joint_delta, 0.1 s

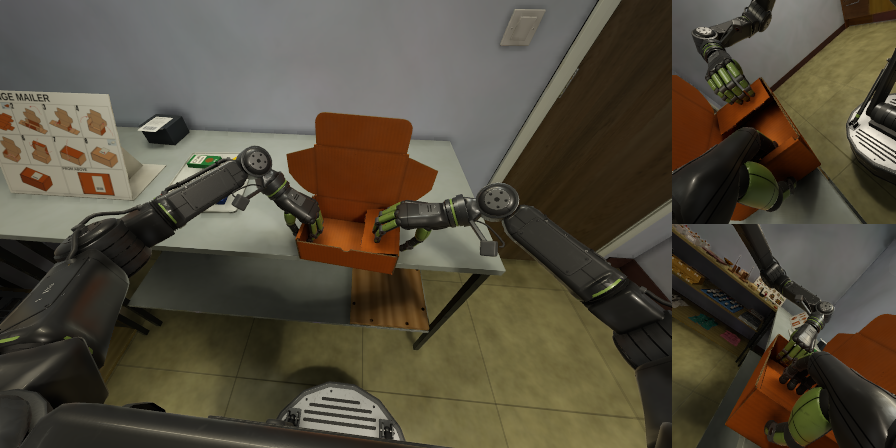R joints 49 45 -52 97 109 -59 -55, 455 -87 894, 2 39 -92, 7 92 39, 51, tips 15 14 125, 21 80 125, 4 80 125, -13 79 121, -28 81 109. L joints 63 37 -65 79 103 -79 -63, 483 129 850, -7 -1 -100, 16 99 -2, 5, tips 17 -39 123, 21 -59 125, 3 -59 125, -12 -58 122, -28 -57 110. Torso joints 384. Base. Head 6 49. Camera 100 8 1350, 66 7 -75, 10 -99 0

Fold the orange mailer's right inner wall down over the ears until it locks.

R544491458511431478569494t500505500i500498500m500500499r500498500l500498500 L499500500500499502500495t501493498i500503499m500501499r500501500l500500500 B500500500
